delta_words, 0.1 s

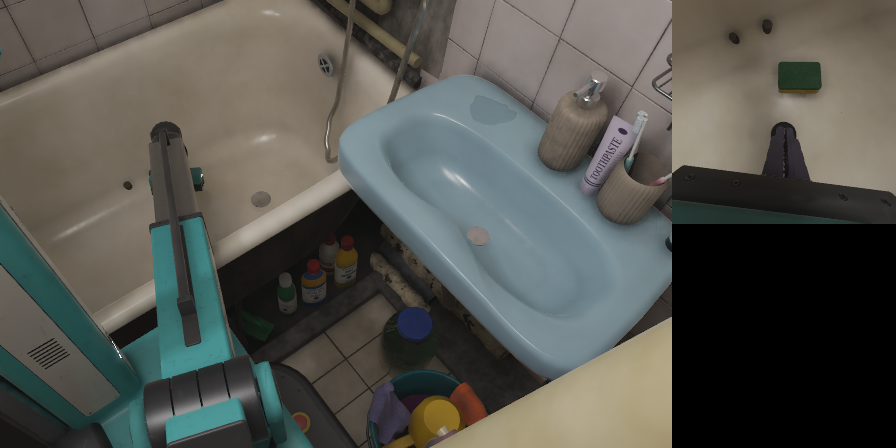R -379 1306 872, 7 93 -37, -100 4 -9, 3. Camera 1379, 2 83 56, 100 -2 0

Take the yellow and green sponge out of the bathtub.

R left 6 up 7 near 19 ccw 9 tipleft 1 close 3
